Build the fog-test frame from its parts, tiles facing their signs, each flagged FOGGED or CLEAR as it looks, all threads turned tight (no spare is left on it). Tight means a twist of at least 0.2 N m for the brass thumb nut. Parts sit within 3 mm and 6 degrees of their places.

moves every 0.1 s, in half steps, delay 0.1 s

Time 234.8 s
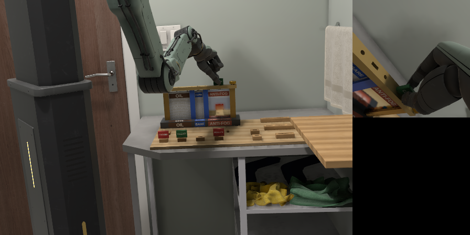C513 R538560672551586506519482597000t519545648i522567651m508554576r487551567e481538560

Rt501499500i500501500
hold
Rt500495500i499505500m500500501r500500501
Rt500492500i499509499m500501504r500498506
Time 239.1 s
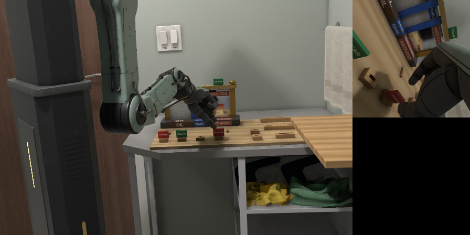C513 R527590615559581504515484598023t520527649i520585650m508553590r487548580e462553502

R515528500500502500500t500504500i501494500
R511524499t500504500i500494500
R508520500i500494500
Rt500504500i501494500
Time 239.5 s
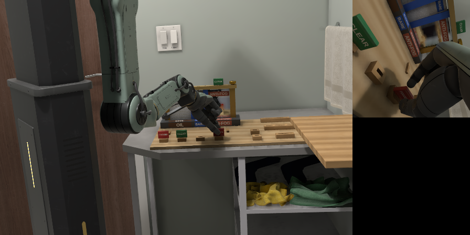C513 R530597615559581504515485598011t520534649i521576650m508553590r487548580e462553503

R502504501t500504500i501494500
Rt500504500i501494500
Rt499504500i500494500
Rt499504500i500494500
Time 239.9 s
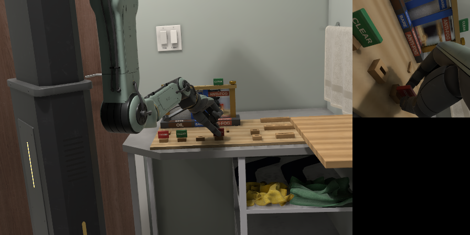C513 R530598615559581504515484598004t520538649i522570651m508553590r487548580e462553503

Rt500504500i501494500
Rt500505500
Rt501502499i501495498
Rt501508498i501491497m500500498r500500498
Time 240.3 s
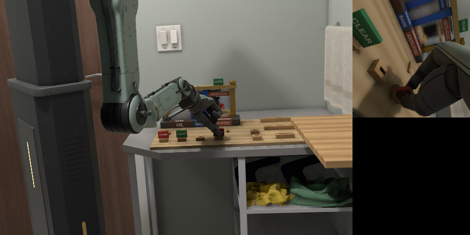C513 R530598615559581504515484598000t519541649i522565651m508553590r487548580e462553503

Rt502513495i502487495m500499496r500500496
Rt502517495i502488495
Rm500500496r500500496
Rt501515495m500500496r500500497
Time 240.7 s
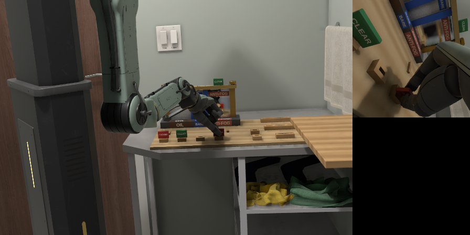C513 R530598615559581504515484598000t519540649i523561650m508552586r487548576e462553503

Rm500500496r500500497
R499498498i502489496m500500496r500501497
R499486498
R501468498m500500496r500501497
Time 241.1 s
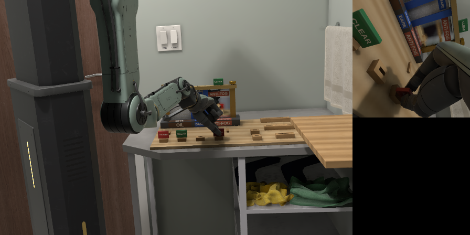C513 R530597615559581504515484598000t519540649i523561650m508552581r487549573e462553503

R500454500
R498444506t502516495i501491496m500501497r500501497
R496436522
R493428540
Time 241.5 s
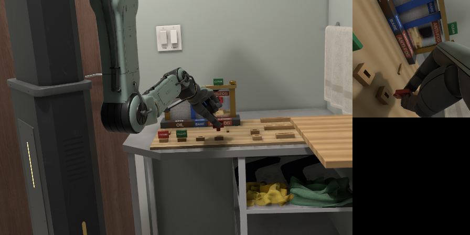C513 R530588615559581504515484598000t518539649i523560650m508552577r487550569e462553504

R489422555t503517495m500501499r500502499
R486420567500502500500
R484424574
R485426579
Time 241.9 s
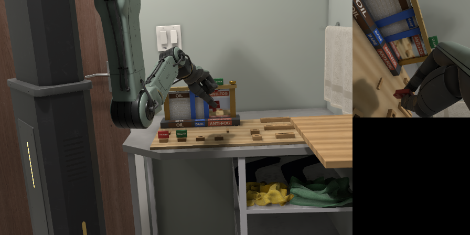C513 R528571627559581504516484597000t518539649i523560650m508554576r487552568e467553516

R484430581
R484434583502502501500
R483440587
R480448590t504517495i501492497
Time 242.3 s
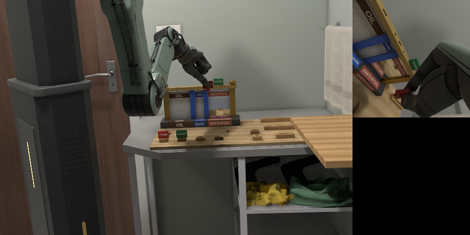C513 R524556645559581503517484597000t518539649i523560650m508554576r487552568e471549537

R478464596
R478482596
R482508580502500501500
R486528558502502501500
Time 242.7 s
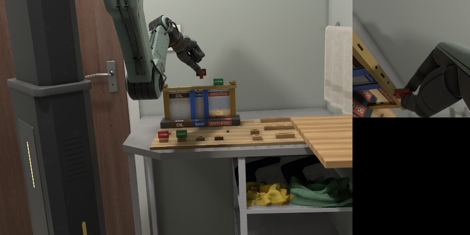C513 R520547666559581503518484597000t519539649i523560650m508554576r487552568e472541557

R494532531
R497528510
R500520500
R501510498
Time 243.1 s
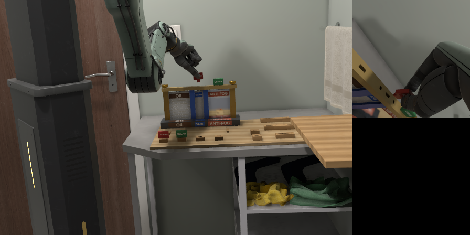C513 R517554674559581502519484597000t519539649i523560650m508554576r487552568e471538562

hold
hold
Rt505517495i501493497
hold
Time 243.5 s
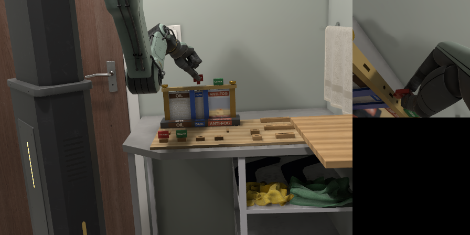C513 R517555674558581503518483597000t519539649i523560650m508554576r487552568e472538562

R500500500
R501500502498502499500
R501500504496506501500
R500502506496510501500
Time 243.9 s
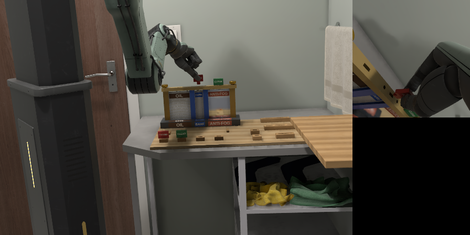C513 R518555674559581502519484597000t519539649i523560650m508554576r487552568e472538562

R500500506496510501500
R501500504496508501500
R501498502498508499500
R500502500498504499500
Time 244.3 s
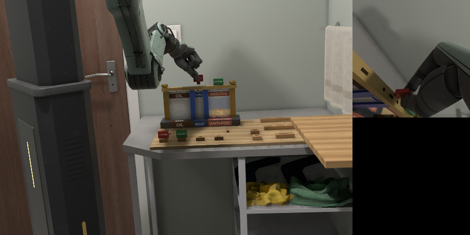C513 R518555676558581495526487596000t519539649i523560650m508554576r487552568e471535567

hold
hold
hold
R500502500498498499500
R500504500
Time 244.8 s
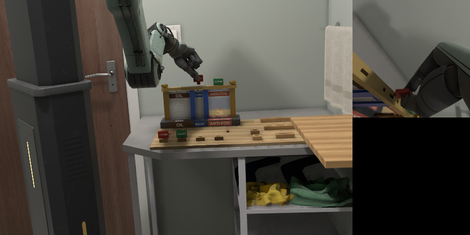C513 R518555676558581493527488595000t519539649i523560650m508554576r487552568e471535567

R499508502
R500510500498500501500t505518495i501494498
R500510500
R500508500
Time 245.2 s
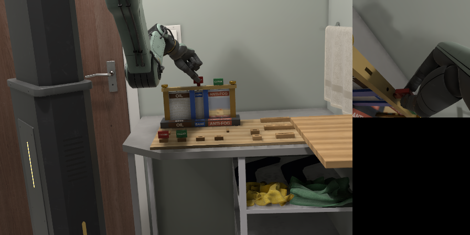C513 R518557676558581492527490596000t519540649i523561650m508554576r487552568e471535568

R500508500i501492497
R500510500
R500510500
R500510500
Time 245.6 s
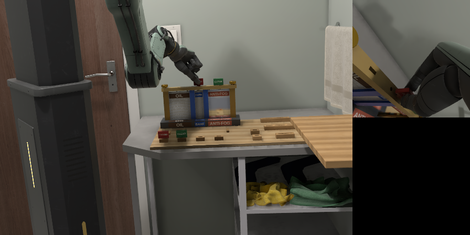C513 R518559676558581492527490596000t519540649i523561650m508554576r487552568e471535567

hold
hold
Rt504513496i501494498
Rt501504499i500498500
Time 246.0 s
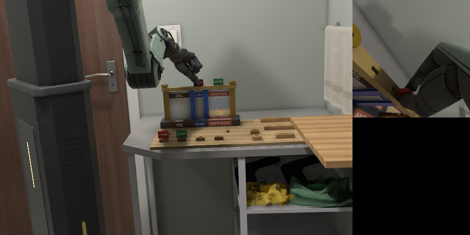C513 R518560676558581492527490596000t519540649i523561650m508554576r487552568e471535567

Rt500499500i500501500
hold
Rt501500500i500502501
Rt501500500
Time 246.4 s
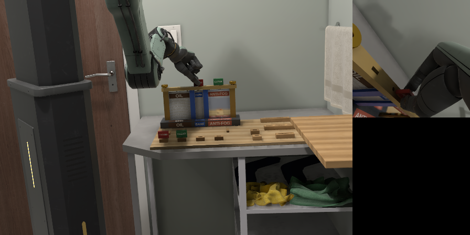C513 R518560676558581492527490596001t518537649i523561650m508554576r487552568e471535567

Rt501498499i499505501
Rt501495499i498511501m500499504r500498503
Rt501491499i497521500m500500507r500497507
Rt501493500i498519499m500500507r500497508
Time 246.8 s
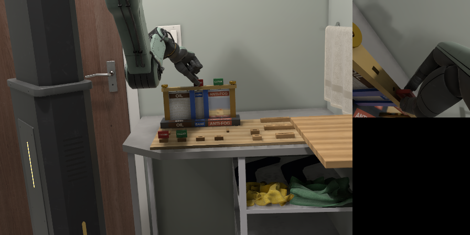C513 R518560676558581492527490596006t519534648i522564651m508553578r487551569e471535567

Rt500498500i499509498m500500507r500498508
Rt500502500i500500499m500501504
Rt500503500m500500503r500500503
Rt500503500m500500502r500500502
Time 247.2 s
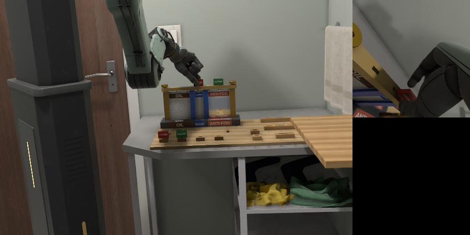C513 R518560676558581492527490596016t520531648i521578650m508554586r487548578e471535567

Rt500503500
Rt500503500m500500502
Rt500503500m500500502
Rm500499502
hold
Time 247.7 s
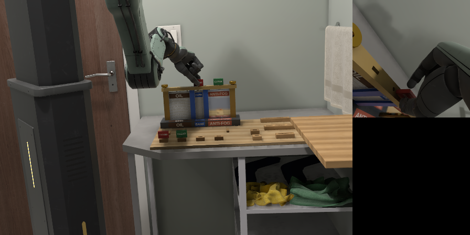C513 R518560676558581492527490596011t520535648i521577650m508553589r487548580e471535567

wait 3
R494486500t499495500i499505500
R487472501t500492500i499508500
R479458501t500492500i499508500
R471452494
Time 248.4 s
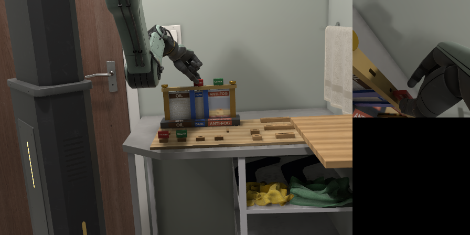C513 R516557676558581492527490596016t519532648i520581650m508552590r487548580e470535568

R455458473502498501500
R444474454502496501500
R438496438501496498500
R436512429501496498500
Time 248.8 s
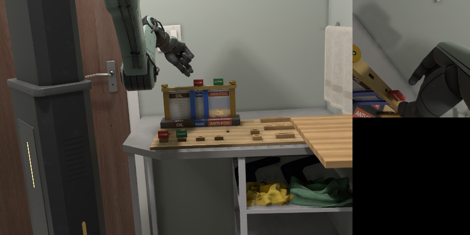C513 R507549671558582495525489596023t520527648i520585650m508552590r487548580e467537564

R437526425500496500500
R442534424500496500500
R446542423500498500500
R450548424500498500500
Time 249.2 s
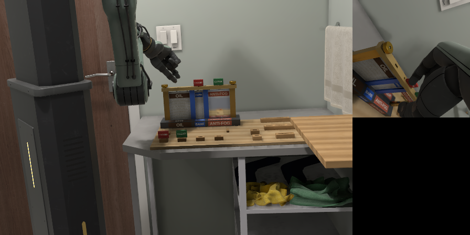C513 R493553655558581498521487597023t520527648i520585650m508552590r487548580e462545548

R452552425500496500500
R456556426499496502500
R459560429502496501500
R461564431502496501500
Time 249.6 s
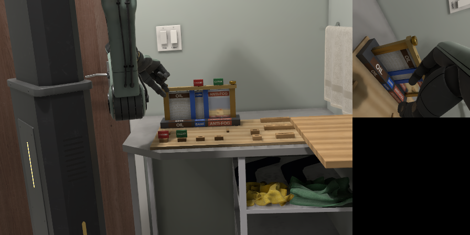C513 R482564638558581501518486597023t520527648i520585650m508552590r487548580e461551529

R464566434500496500500
R471566440
R486564453499498502500
R500560471
